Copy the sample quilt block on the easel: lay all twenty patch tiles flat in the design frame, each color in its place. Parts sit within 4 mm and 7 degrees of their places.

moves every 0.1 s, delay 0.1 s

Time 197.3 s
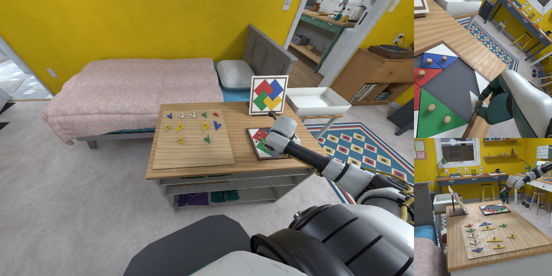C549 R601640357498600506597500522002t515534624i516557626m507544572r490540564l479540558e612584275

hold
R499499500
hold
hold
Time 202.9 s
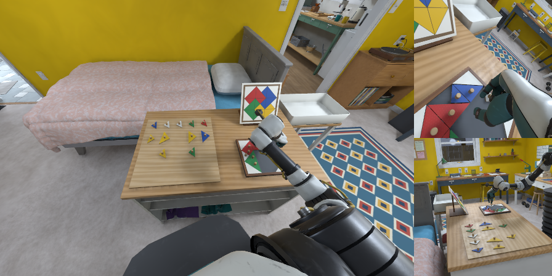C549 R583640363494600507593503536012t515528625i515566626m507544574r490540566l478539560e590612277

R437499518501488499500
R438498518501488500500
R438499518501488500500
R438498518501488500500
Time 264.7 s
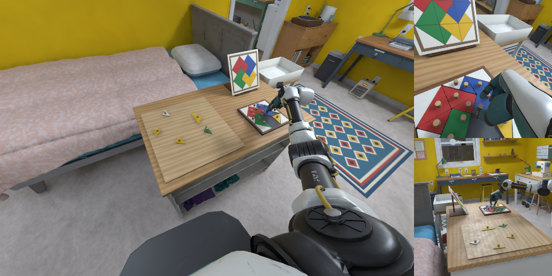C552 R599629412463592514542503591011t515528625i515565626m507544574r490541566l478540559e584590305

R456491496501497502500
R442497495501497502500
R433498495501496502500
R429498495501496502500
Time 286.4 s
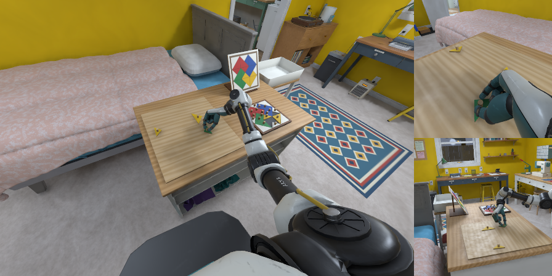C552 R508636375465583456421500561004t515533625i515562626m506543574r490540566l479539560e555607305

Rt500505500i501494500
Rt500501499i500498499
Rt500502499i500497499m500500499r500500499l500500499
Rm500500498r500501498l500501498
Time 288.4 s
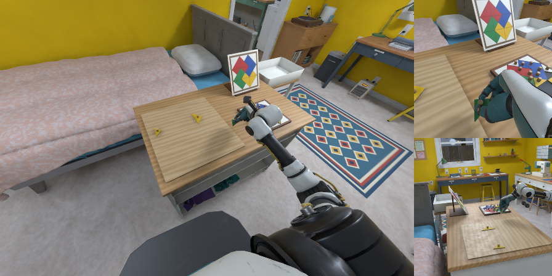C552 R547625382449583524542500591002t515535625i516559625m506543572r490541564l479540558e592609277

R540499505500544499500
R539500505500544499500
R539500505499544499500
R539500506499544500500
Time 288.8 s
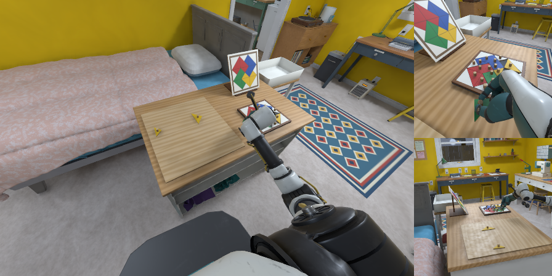C552 R564625386471582548586500552002t515535625i516559625m506543572r490541564l479540558e583616277

R539499506499544500500
R538500506499544499500
R537500507499543499500
R537500508499543500500
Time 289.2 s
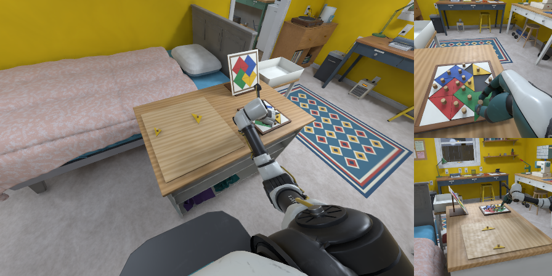C552 R581625389502583556600500495001t515535625i516559625m506543572r490541563l479540558e569617287

R534499507499541500500
R529500506499535500500
R521504504499526500500
R513511501499517500500
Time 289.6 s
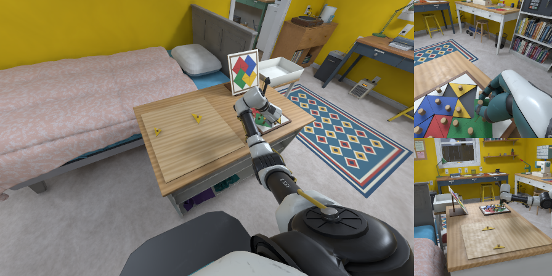C552 R596626392530583548585500447001t515535625i516559625m506543572r490541563l479540558e559608303

R506512499499509500500
hold
R500500499
hold
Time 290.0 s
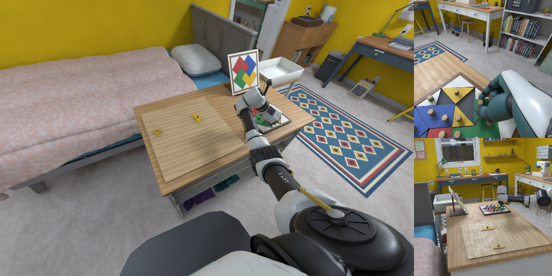C552 R598630392535583543578500437001t515535625i516559625m506543572r490541563l479540558e555603308

hold
R500503498501499501500
R500509498502499502500
R501510498502499501500
R500506498
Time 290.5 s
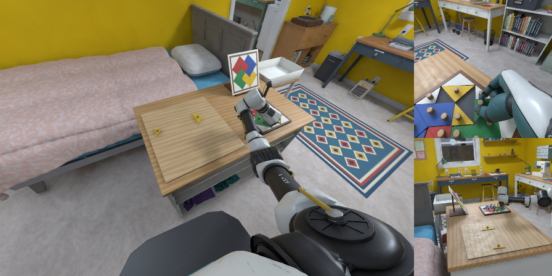C552 R598633392533583545578502438001t515535625i516559625m506543572r490541563l479540558e556604307

R500504499
R499503499
R500503497
R500502495i500499500m500500499
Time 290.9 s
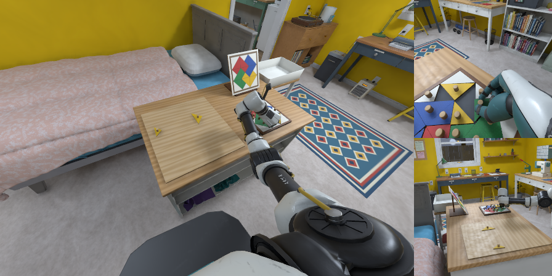C552 R599635392533583545579502438001t515535625i516559625m506543572r490541563l479540558e556605307

Rt500501500
Rt500499500i500501500m500500501
Rt500497500i500503500m500500501
Rt500496500i499504500
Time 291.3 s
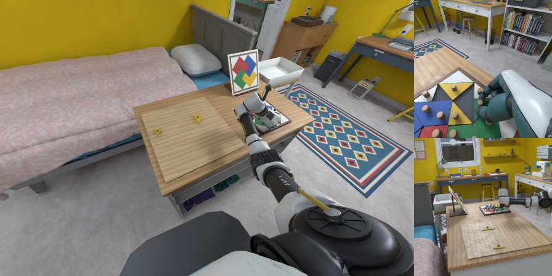C552 R599636391533583545579502438003t515534625i516559625m506543572r490541563l479540558e557606306

hold
Rr500500501l500500501
Ri500501500m500500501r500500502
hold
Rm500500501r500499501l500499501
R500496498r500499501
R500488498
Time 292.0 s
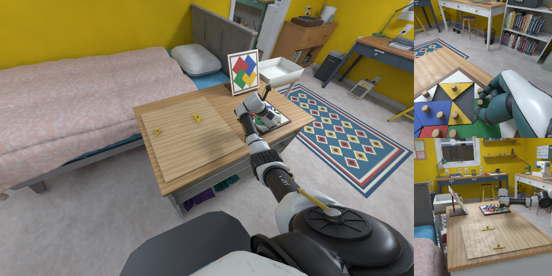C552 R599636391533583545579502438008t515530625i515562625m506544574r490541565l478540559e556606306

R499480499500499500500t500498500i499503500
R493475500499497501500
R485477500498494501500i500503500
R472483501497488502500
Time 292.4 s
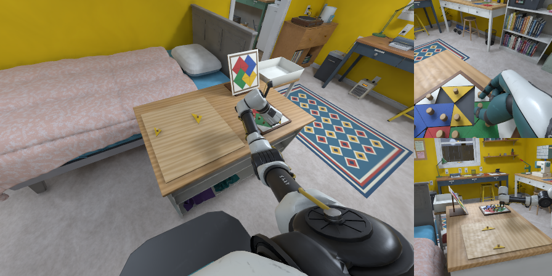C552 R598631391532583545580502440010t515529625i515564625m506544574r490540566l478539559e557605306

R460491501495482503500i500501500
R448496502493477503500
R440497504492473503500
R436497505491471502500
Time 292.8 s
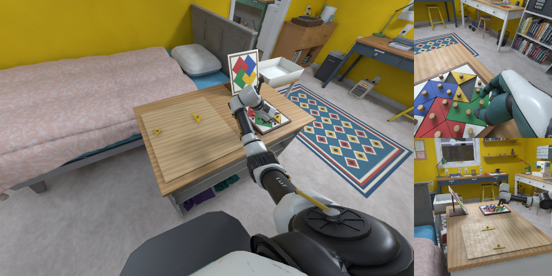C552 R583627392519587545591502459011t515528625i515565625m506544574r490540566l478539559e553608304

R435497505491471502500
R434498505491471501500
R435498505491471500500
R434497505491471498500
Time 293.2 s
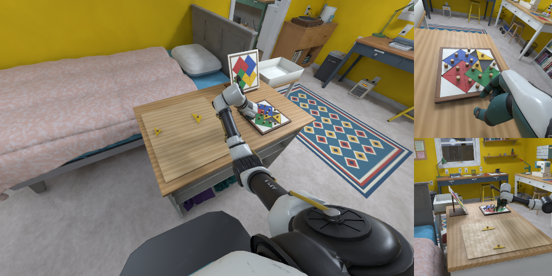C552 R557627394500593537600501497011t515528625i515565625m506544574r490540566l478539559e540611302

R434497505491471498500
R433497506491471497500
R433498506491471496500
R432498505492470495500
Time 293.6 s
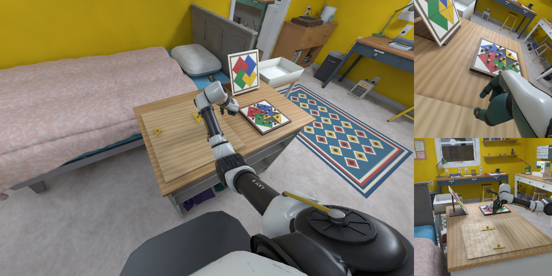C552 R530626397490597522593501536011t515528625i515565625m506544574r490540566l478539559e525609302

R434498504493471495500
R442498504495475495500
R452499503496479495500
R467506502497486497500
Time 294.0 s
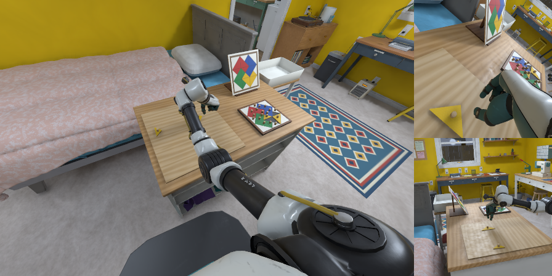C552 R505626399492599508572500569011t515528625i515565625m506544574r490540566l478539559e511602303

R480512500498491498500
R491510499
R497503499
hold
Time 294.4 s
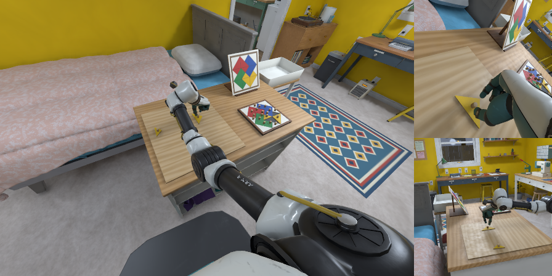C552 R495630399495600503561500579011t515528625i515565625m506544574r490540566l478539559e507599302

hold
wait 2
R500505499
R500512499
R500515499
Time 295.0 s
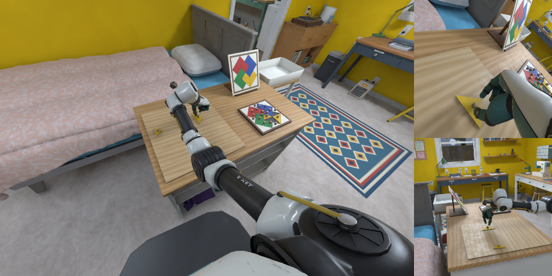C552 R495631399494600504562500579011t515528625i515565625m506544574r490540566l478539559e507599302

R499510499t500507499i500495500
R499504499
R499500498i500495500
Rt501504500i501494500
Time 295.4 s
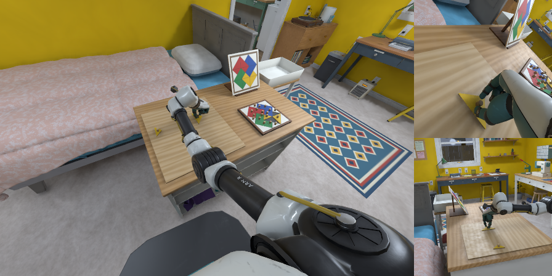C552 R495636400495600504562500579005t515533624i515562626m506544574r490540566l478539559e507600302

Ri501495500
Rt500499500i500499499
R500498499t500501499i500498499m500500499r500500499l501500499
R500492499r500501498
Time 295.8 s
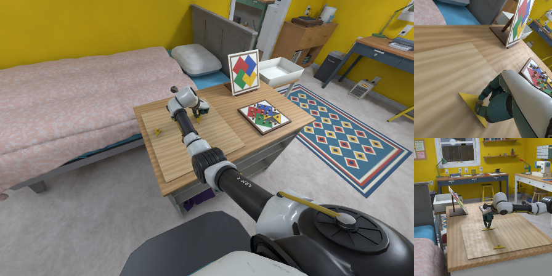C552 R495636399495600504562500579002t515535625i516559626m506544574r490540566l478539559e507600302

R501484499t500504499i500497499m500500498l501501498
R506477499501499500500i500497500
R515477499500497500500m500500498r500500499
R530480499500494500500t500503500
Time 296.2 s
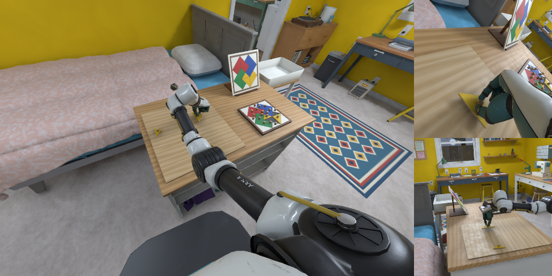C552 R496632399494600504561500579002t515535624i516559625m506544572r490541564l479540558e507600302

R543485499500491500500
R558491499500489500500
R567495499500487500500
R571497499500486500500
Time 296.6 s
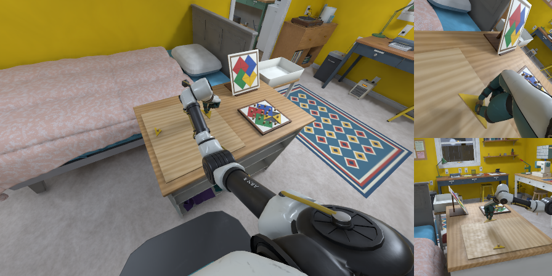C552 R512626399494600504552500585002t515535625i516559626m506544571r490541564l479540557e518606303

R570498499500486500500
R569498499500486500500
R570498499500486500500
R571497499500486500500
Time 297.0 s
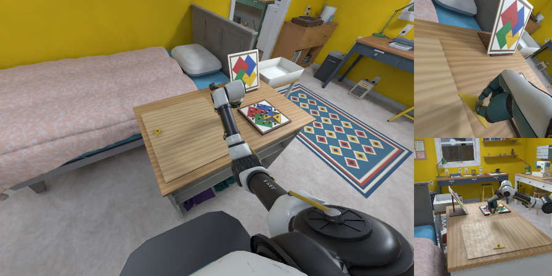C552 R539626399493600502535500594001t515535625i516559626m506544571r490541564l479540557e544611302

R571497499500486500500
R571498499500486500500
R570498499500486501500
R569498499500486501500
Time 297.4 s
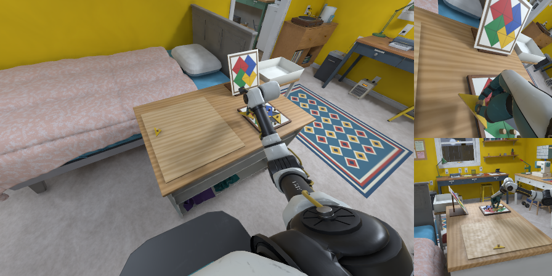C552 R568626399494600500515500599001t515535625i516559626m506544571r490541564l479540557e575605299

R568497499501486501500
R560498499501488500500
R550500499501490500500
R533508499500493500500
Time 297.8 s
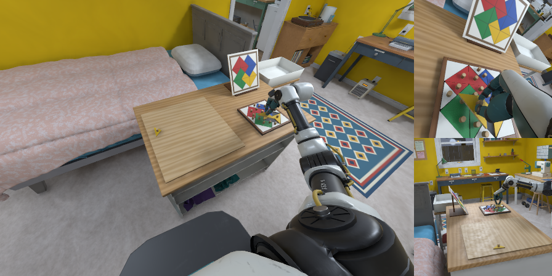C552 R595626399493600499497500600001t515535625i516559626m506544571r490541564l479540557e593592296

R520512499500496500500
R508511498
hold
hold
